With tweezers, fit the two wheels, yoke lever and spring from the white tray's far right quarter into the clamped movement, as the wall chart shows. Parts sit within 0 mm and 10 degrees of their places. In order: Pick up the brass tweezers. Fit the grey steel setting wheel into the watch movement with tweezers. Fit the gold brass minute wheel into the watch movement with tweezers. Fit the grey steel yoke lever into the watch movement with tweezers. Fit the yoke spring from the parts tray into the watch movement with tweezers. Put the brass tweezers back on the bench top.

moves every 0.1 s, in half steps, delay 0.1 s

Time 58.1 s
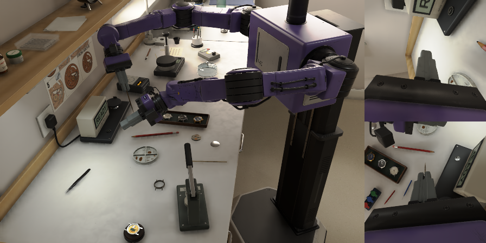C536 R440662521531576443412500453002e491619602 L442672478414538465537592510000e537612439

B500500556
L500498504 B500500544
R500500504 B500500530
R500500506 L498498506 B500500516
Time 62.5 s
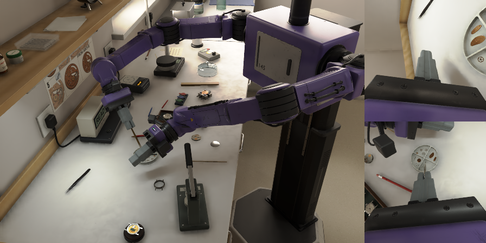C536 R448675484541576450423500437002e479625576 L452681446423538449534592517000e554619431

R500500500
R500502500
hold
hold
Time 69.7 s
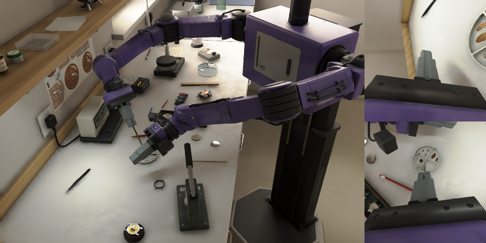C536 R452671485538579452422499437002e479621582 L455677446422538450535592517000e557614427

R611428529523500517500 L577474531494516496500
R613430529525500517500 L582480537494518496500
R607434528525500515500 L582484537494518496500
R579452521518500511500 L580488537494518494500e531468473
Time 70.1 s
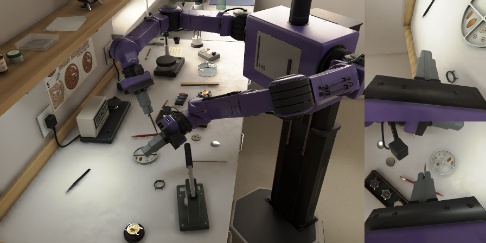C536 R469660489530587461422499437002e481613590 L466672450419538456537592511000e561607423

R549472512 L575488533496516494500
L557492526496512496500
hold
hold
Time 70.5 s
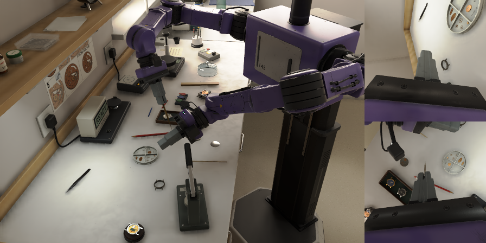C536 R477655491527591467422500437002e482611591 L477671455416539462540591506000e565603420

hold
hold
hold
hold
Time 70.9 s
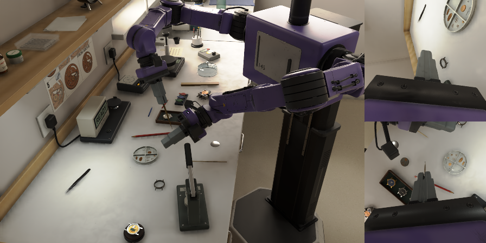C536 R477655491527591467422500437002e482610591 L477671456416539462540591505000e565603420

hold
B495500493
B487500481
R502498504 B477501465
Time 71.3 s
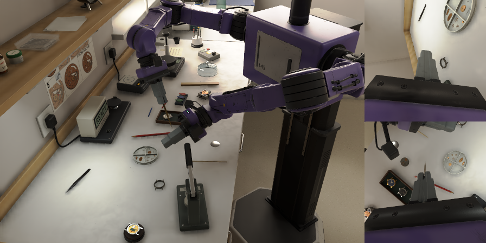C536 R477656492527591467422501437002e482610592 L477671456416539463540591505000e565603420

L504496508 B468501452
R504496510 L504496510 B459502440
B453503432
R502498504 B449504425
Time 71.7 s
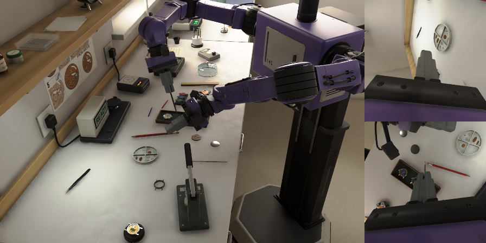C536 R485656518522591463413501450002e511611619 L481671483411539476541591499000e561603436

L502498502 B447504423
B447504423
B448504425
B452503430
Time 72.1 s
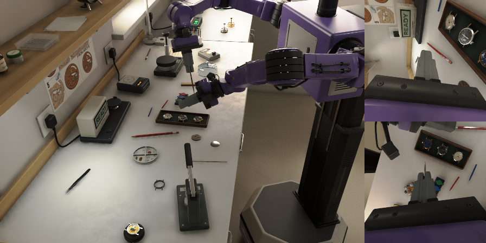C536 R505655554513590459404500471002e553611646 L493671520408539496539591489000e561603456

B457503438
B464502448
L496502494 B472501461
R496502494 B482501476
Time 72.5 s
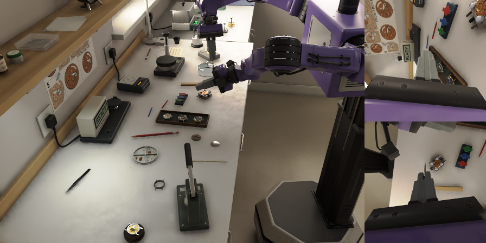C536 R525655576506590458401500486002e580611658 L507670544408539511537591483000e563603468

R494502494502500500500 B492501488
R494502494 L494504494
R494502496
hold
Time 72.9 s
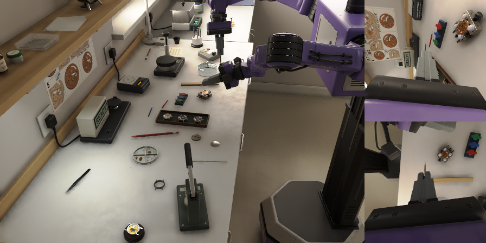C536 R531655580504591458400500490002e590610660 L512670550409539515536591482000e565603471

hold
hold
R472510499 L476502501 B500500500
R442520496 L448508500
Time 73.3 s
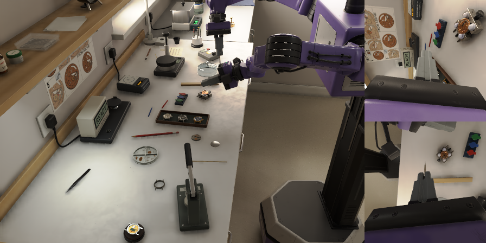C536 R530655580504591458400500491002e589610660 L511671550409539515536591482000e564603471

R420530493 L426512499
R414532492 L420514499
R430534491 L426516499
R452536490 L436516501
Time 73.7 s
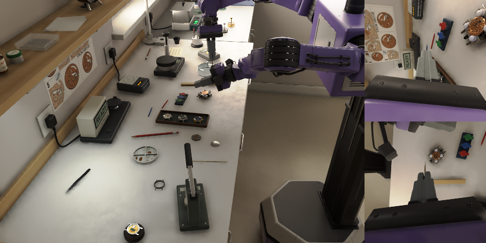C536 R521659579505591458400501490002e584611655 L502672550409539515536591482000e564606471

R474538489 L454520502
R488538488 L468524503
R494528490 L484532507
R498516494 L492532506
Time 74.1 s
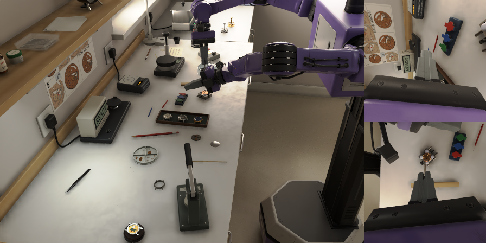C536 R514665578504591458400500490002e580614650 L493676550409539515536591482000e563611473

L498526506
hold
hold
hold
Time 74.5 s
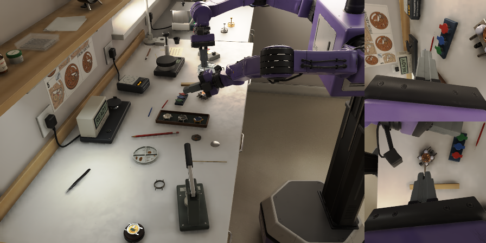C536 R514666577504591458400500490002e579614650 L493679551409539515536591482000e562613475

hold
hold
hold
R500506490
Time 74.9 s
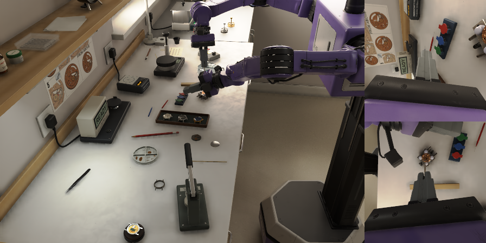C536 R514667577504591458400500490002e579614650 L493679551409539515536591482000e562613475

R499510482
R499510480
hold
R500502494
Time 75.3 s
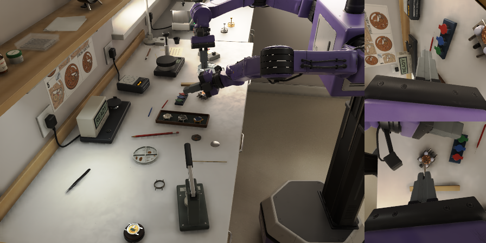C536 R514668575504591458400500490002e579614649 L493679551409539515536591482000e562613475

hold
R502500500498500500500
hold
R500500500
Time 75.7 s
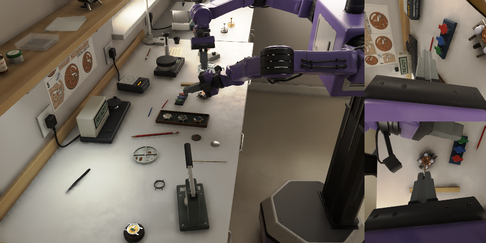C536 R514668575504591458400500490002e578615649 L493679551409539515536591482000e562613475

hold
hold
R500500500
R500502500
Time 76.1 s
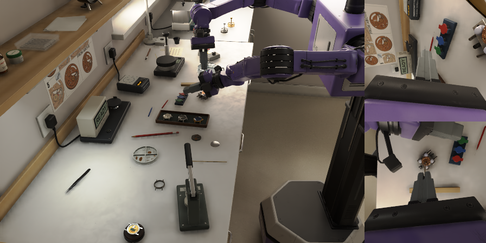C536 R514668575504590458400500490002e578615649 L493679551409539515536591482000e562613475

hold
hold
hold
R500500500
